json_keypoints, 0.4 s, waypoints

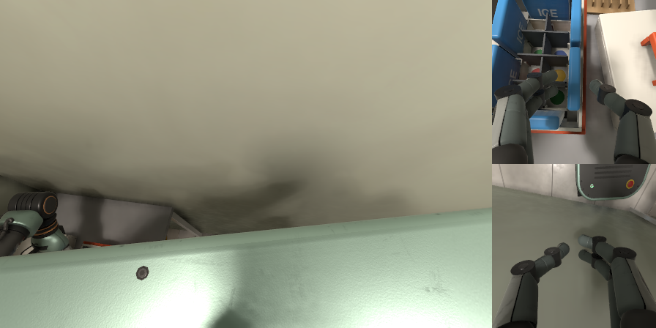R 183 -237 837, 15 0 -99, -1 100 0, 12, tips 0 -15 146, 12 14 147, -12 14 147. L 166 557 952, -61 14 -78, 24 97 -1, 43, tips 0 31 145, 12 -30 146, -12 -30 146. Base. Camera 112 -4 1668, 44 -4 -90, -10 -100 0
{"right": {"points": [165.1, -237.0, 955.2, 183.1, -252.6, 836.5, 182.9, -220.9, 836.6], "thumb": [0.0, -15.1, 145.6], "index": [11.5, 13.7, 146.7], "middle": [-11.5, 13.7, 146.7]}, "left": {"points": [239.6, 539.8, 1045.2, 173.7, 587.7, 951.6, 158.6, 526.1, 952.1], "thumb": [0.0, 30.6, 144.8], "index": [11.5, -30.0, 146.0], "middle": [-11.5, -29.9, 146.1]}, "base": [0.0, 0.0, 0.000]}

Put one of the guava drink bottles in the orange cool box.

{"right": {"points": [165.4, -237.4, 955.2, 183.3, -252.6, 836.5, 183.1, -221.5, 836.5], "thumb": [0.0, -14.7, 145.8], "index": [11.5, 13.9, 147.1], "middle": [-11.5, 13.9, 147.1]}, "left": {"points": [251.2, 515.5, 1066.3, 205.7, 572.2, 965.4, 185.2, 511.1, 961.1], "thumb": [0.0, 31.6, 145.8], "index": [11.5, -30.2, 147.0], "middle": [-11.5, -30.4, 146.0]}, "base": [0.3, -0.3, -0.001]}
